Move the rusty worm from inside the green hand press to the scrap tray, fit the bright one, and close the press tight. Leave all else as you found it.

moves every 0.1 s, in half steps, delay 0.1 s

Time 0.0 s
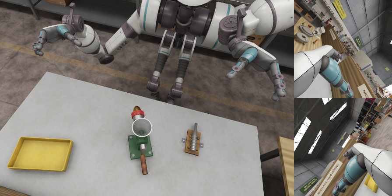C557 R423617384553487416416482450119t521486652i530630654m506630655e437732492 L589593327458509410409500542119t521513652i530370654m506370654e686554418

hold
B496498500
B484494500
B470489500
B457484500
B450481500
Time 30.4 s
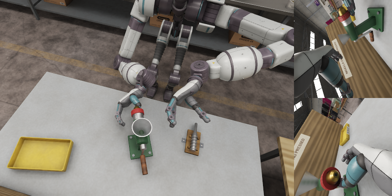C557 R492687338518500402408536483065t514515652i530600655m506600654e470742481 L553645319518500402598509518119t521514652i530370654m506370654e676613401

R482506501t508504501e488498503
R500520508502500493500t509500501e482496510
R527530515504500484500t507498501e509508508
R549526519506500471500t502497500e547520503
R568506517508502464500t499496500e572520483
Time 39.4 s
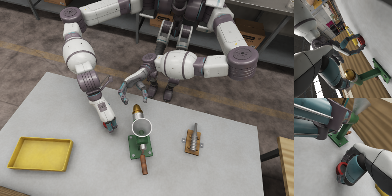C557 R467706344500600500550500414049t522523653i530591655m505592654e408650469 L499674358518500402598509518070t522487653i530397655m506397654e613626380

R500500500500500500500
hold
R499502498
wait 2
Rt501531492i499480495m501489498
R501504502t501519497i499488498m501494499 L499500498t500497500i500503500m500503500
R501506502t500503500i500498500m500499500 L502502491t500495500i500505500m500505500
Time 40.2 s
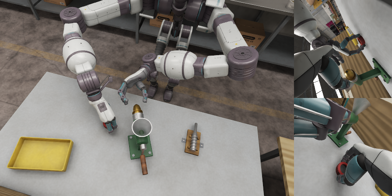C557 R467705343500600500550500414049t522523653i530592655m505592654e408650469 L499674358518500402598509518070t522487653i530397655m506397654e613626380

R501508502t500499500i500501500m500501500 L504504484t500495500
L507506475t500495500i500505500m500505500
Rt501500500i500501500m500501500 L507506467t500496500i500505500m500505500
Rt501500500i500501500m500501500 L508506462t500496500i500505500m500505500e519496501
R500502500t501497500i500504500m500504500 L507506467t499496500i500505500m500505500e513494500
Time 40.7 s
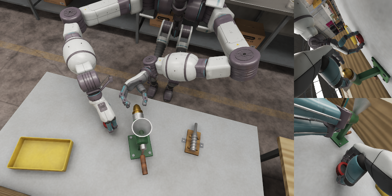C557 R467706344500600500550499414053t522520653i530593655m505594654e408650469 L500674354518500402598509518058t522482653i530403655m506403654e615627380

R500494500t500493500i500509500m500508500 L506504477t499496500i500505500m500505500
R500480500t499490500i499512500m500511500e500488500 L504504486t500496500i500505500m500505500
R499462498t499489500i500514500m500511500e501476498 Lt500496500i500505500m500505500
R500450500t499491500i500510500m501511500e500476500 Lt500496500i500505500m500505500
R501450502m501506500e501482496 Lt500496500i500505500m500505500
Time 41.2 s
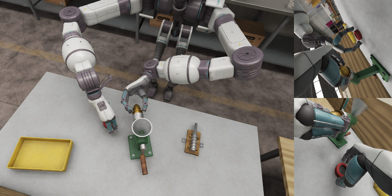C557 R467702343500600500550500414074t522511653i530606655m505605654e408648469 L502675347518500402598509518044t521475653i530411655m506411654e618626380

R499452498e501478496 Lt500496500i500505500m500505500
R500468500 Lt500496500i500506500m500505500
R499478498 Lt500495500i500501500m500505500
R500492500 Lt500495500m500505500
Lt500499500i500502500m500501500
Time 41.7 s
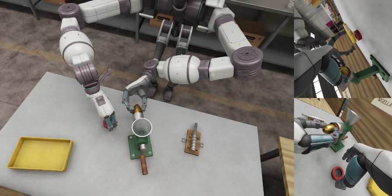C557 R467691344500600500550500414085t521505653i530611655m506611654e408644469 L502675348518500402598509518032t522470653i530417655m506418655e618626380

Lt500490497i500511497m500503498
Lt502476493i500519494m500508496
Lt503470491i500522493m500510496
Lt502475493i500517495m500508497
Li499518495m500508497
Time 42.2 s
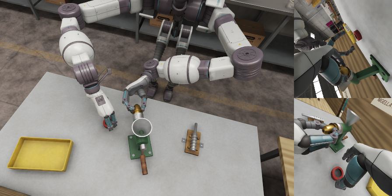C557 R467691344500600500550500414085t521505653i530611655m506611654e408644469 L502676347518500402598509518027t521467653i530419654m506420654e618626380

hold
Lt503476493
Rt500497500i498504500m500488498
Rt500490500i495511500m500463483
Rt500484499i493516498m501451460
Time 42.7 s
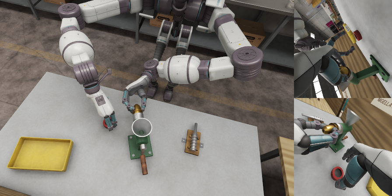C557 R467691344500600500550500414085t521505653i530612655m506609654e408644469 L502676348518500402598509518027t521467653i530419655m505420654e618626380

Rt500485499i493511499m502458446
Rt500490498i496508498m502479458
hold
Rt500499500m501498492
hold
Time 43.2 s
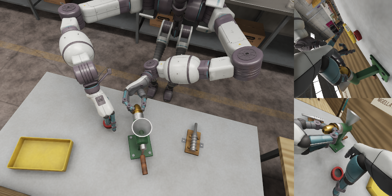C557 R467691344500600500550500414085t521486652i522629653m508555598e408644469 L502676348518500402598509518027t521467653i530419655m505420654e618626380

Rm500500498
Rt500507501i500497501
Rt500511502i500494502 L499500504
Rt500513501i500491502 L498500509
Rt500512500i500490501 L497498518t504472491i499521493m501509497
